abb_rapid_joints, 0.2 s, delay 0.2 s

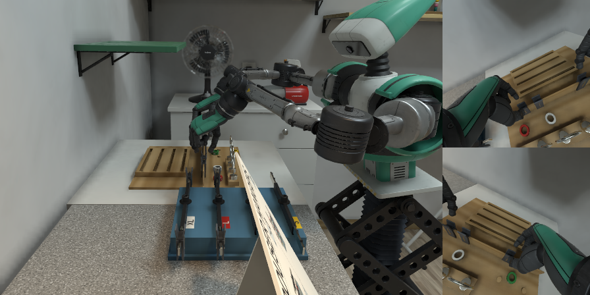R joints 106 58 -91 111 71 -61 65, 557 -143 94, 0 27 -96, 100 -1 0, 13, tips 15 27 124, 15 67 125, 6 43 74, -10 40 66, -21 40 60. L joints 99 42 -82 107 63 -71 74, 557 44 97, 0 -25 -97, -100 0 0, 13, tips 15 -27 124, 15 -67 126, 6 -43 74, -10 -40 66, -22 -39 60. Torso joints 219. Base. Camera 553 1062 421, -4 -95 -30, -100 4 2
T_ROB_R: MoveAbsJ [106.2,58.0,-91.3,111.4,71.0,-61.0,64.8], vmax, fine, tool0;
T_ROB_R: g_MoveTo 13.2;
T_ROB_R: Set_thumb [15.5,26.9,124.5];
T_ROB_R: Set_index [15.0,67.3,125.3];
T_ROB_R: Set_middle [6.3,42.9,74.1];
T_ROB_R: Set_ring [-9.8,40.0,65.9];
T_ROB_R: Set_little [-21.4,39.5,59.5];
T_ROB_L: MoveAbsJ [98.8,41.9,-82.3,107.5,62.7,-70.5,73.9], vmax, fine, tool0;
T_ROB_L: g_MoveTo 13.0;
T_ROB_L: Set_thumb [15.2,-27.1,124.4];
T_ROB_L: Set_index [15.4,-67.1,125.6];
T_ROB_L: Set_middle [6.0,-43.1,73.6];
T_ROB_L: Set_ring [-9.9,-40.1,65.9];
T_ROB_L: Set_little [-21.6,-38.9,59.5];
Set_torso [218.9];
Set_base [0.0,0.0,0.0];

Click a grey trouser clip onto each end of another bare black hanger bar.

T_ROB_R: MoveAbsJ [106.2,57.9,-91.3,111.3,71.0,-61.1,64.7], vmax, fine, tool0;
T_ROB_R: g_MoveTo 13.1;
T_ROB_R: Set_thumb [15.4,27.0,124.5];
T_ROB_R: Set_index [15.0,67.6,124.6];
T_ROB_R: Set_middle [6.2,43.1,74.4];
T_ROB_R: Set_little [-20.8,39.6,58.9];
T_ROB_L: MoveAbsJ [98.8,41.4,-82.4,107.2,62.6,-70.2,73.8], vmax, fine, tool0;
T_ROB_L: g_MoveTo 12.7;
T_ROB_L: Set_thumb [15.4,-27.1,124.4];
T_ROB_L: Set_index [15.2,-66.8,125.6];
T_ROB_L: Set_middle [5.9,-43.2,73.9];
T_ROB_L: Set_ring [-9.9,-40.1,65.5];
T_ROB_L: Set_little [-20.8,-39.5,59.7];
Set_base [-0.1,-0.1,0.0];
